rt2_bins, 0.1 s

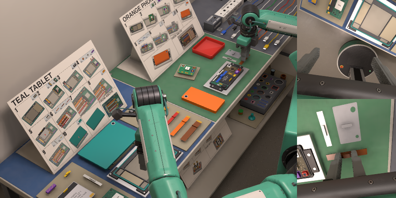R 379 -580 18, 1 0 -100, -26 -97 0, 22. L 511 246 227, 0 0 -100, 0 -100 0, 110. Base. Camera 137 1173 1318, 28 -70 -66, -94 -34 -4

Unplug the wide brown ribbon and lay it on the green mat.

0 128 128 131 128 128 128 191 128 128 128 128 128 128 0 128 128 128
